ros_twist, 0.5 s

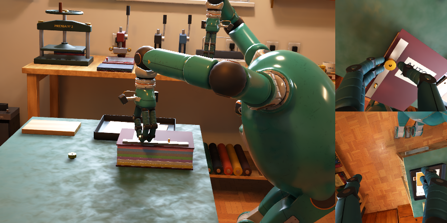R 308 -226 280, 0 0 -100, 0 100 0, 126, tips 0 -75 146, 12 74 147, -12 74 147. L 426 377 99, 1 0 -100, 64 -77 1, 28, tips 0 23 146, 12 -22 146, -12 -23 147. Base. Camera 79 1731 538, 19 -95 -25, -98 -21 5

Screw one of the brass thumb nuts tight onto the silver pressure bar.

right_twist: {linear: {x: 0.000, y: 0.000, z: 0.000}, angular: {x: 0.00, y: 0.00, z: 0.00}}
right_gripper: {position: 0.126}
right_thumb: {thumb_x: 0.000, thumb_y: 0.000, thumb_z: 0.000}
right_index: {index_x: 0.000, index_y: 0.000, index_z: 0.000}
right_middle: {middle_x: 0.000, middle_y: 0.000, middle_z: 0.000}
left_twist: {linear: {x: -0.003, y: 0.000, z: -0.003}, angular: {x: 0.02, y: 0.02, z: -1.09}}
left_gripper: {position: 0.000}
left_thumb: {thumb_x: 0.000, thumb_y: -0.061, thumb_z: -0.042}
left_index: {index_x: 0.000, index_y: 0.048, index_z: -0.025}
left_middle: {middle_x: 0.000, middle_y: 0.046, middle_z: -0.025}
cmd_vel: {linear: {x: 0.000, y: 0.000}, angular: {z: 0.000}}
